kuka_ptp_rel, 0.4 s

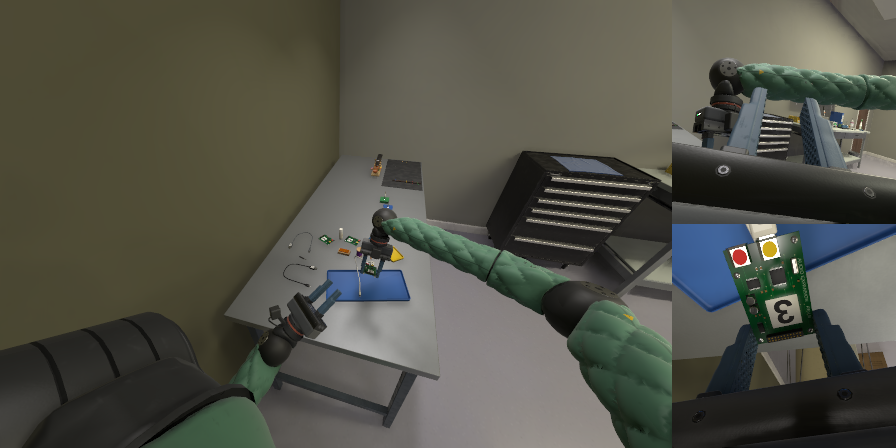R joints 72 4 -90 76 -87 90 56, 695 230 137, -37 2 -93, 26 -96 -12, 49. L joints -35 8 9 138 139 -28 60, 460 252 286, 79 -37 49, -41 -91 -1, 31. Torso joints 861. Camera 135 48 785, 69 41 -59, 51 -86 0

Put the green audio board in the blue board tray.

R: PTP_REL {A1 -0.06, A2 2.76, A3 -5.73, A4 4.83, A5 -13.73, A6 -8.54, A7 -0.58}
R: GRIP(39.1)
